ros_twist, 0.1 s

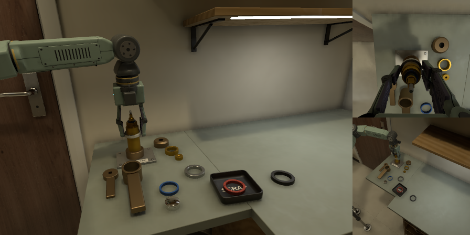R 720 -104 100, 13 4 -99, 25 -97 -1, 51. Camera 86 -233 339, 95 -1 -31, -3 -100 -4

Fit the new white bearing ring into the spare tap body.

twist: {linear: {x: -0.007, y: -0.005, z: -0.078}, angular: {x: 0.08, y: -0.47, z: 0.01}}
gripper: {position: 0.045}
